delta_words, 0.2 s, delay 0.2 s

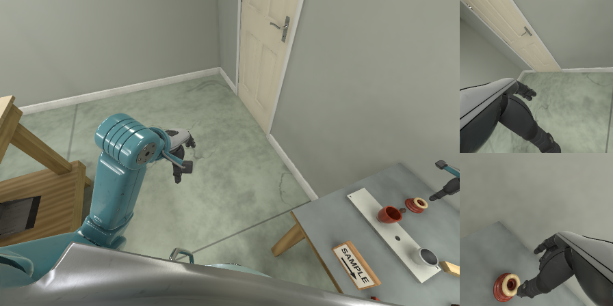R 727 572 265, 0 100 0, 91 0 41, 50, tips 15 5 126, 20 91 127, 5 48 102. L -124 407 284, 0 100 0, -16 0 -99, 96, tips 15 12 123, 21 -106 124, 4 -106 125. Base. Camera 675, 0 80 61, 100 0 0

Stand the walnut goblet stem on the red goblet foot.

R right 0 open 22t500484497i495514497m501496473 B500500500
